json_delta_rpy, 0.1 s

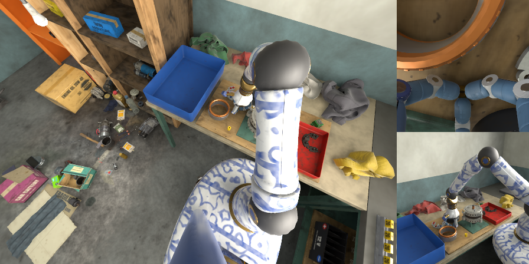R 480 204 14, 0 0 -100, 98 -17 0, 8, tips 0 -13 132, 10 6 132, -11 6 132. Base. Camera -8 179 711, 35 19 -91, 48 -88 0

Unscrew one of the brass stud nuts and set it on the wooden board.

{"arm": {"grip": 0.10, "thumb": {"thumb_x": 0.0, "thumb_y": -1.3, "thumb_z": 0.0}, "index": {"index_x": 1.3, "index_y": 1.2, "index_z": -0.1}, "middle": {"middle_x": -1.3, "middle_y": 0.2, "middle_z": -0.3}}}
